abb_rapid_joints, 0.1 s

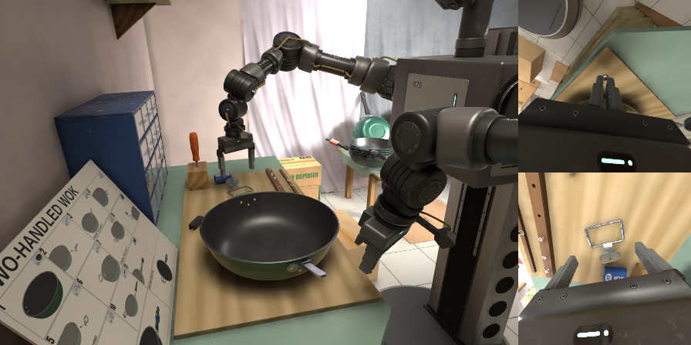R joints 112 25 -132 81 -61 25 -150, 610 -292 90, 0 0 -100, 90 43 0, 104. L joints 99 55 -102 134 -67 -5 111, 420 259 73, 15 -25 -96, 85 53 -1, 7. Torso joints 598. Base. Camera 701 727 475, -15 -92 -36, -98 18 -5
T_ROB_R: MoveAbsJ [112.2,24.7,-131.8,80.9,-61.2,24.5,-150.5], vmax, fine, tool0;
T_ROB_R: g_MoveTo 103.8;
T_ROB_L: MoveAbsJ [99.4,54.5,-102.4,134.5,-67.1,-5.1,110.7], vmax, fine, tool0;
T_ROB_L: g_MoveTo 6.9;
Set_torso [597.7];
Set_base [0.0,0.0,0.0];

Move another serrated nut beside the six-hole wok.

T_ROB_R: MoveAbsJ [112.3,24.8,-131.7,81.1,-61.2,24.4,-150.4], vmax, fine, tool0;
T_ROB_L: MoveAbsJ [94.1,54.5,-103.4,132.7,-64.9,-10.3,107.3], vmax, fine, tool0;
T_ROB_L: g_MoveTo 0.0;
